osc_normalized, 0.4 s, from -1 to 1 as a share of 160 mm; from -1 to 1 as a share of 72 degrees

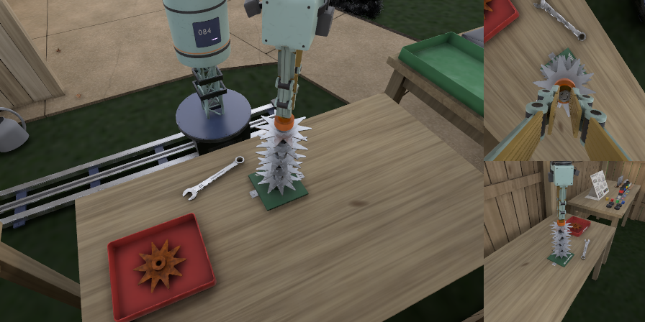R 950 -62 329, 0 0 -100, -71 70 0, 18. Camera 1362 -327 741, -58 21 -79, 39 92 -4

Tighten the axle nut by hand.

[0.000, 0.000, 0.000, 0.000, -0.002, -0.493, 0.86]
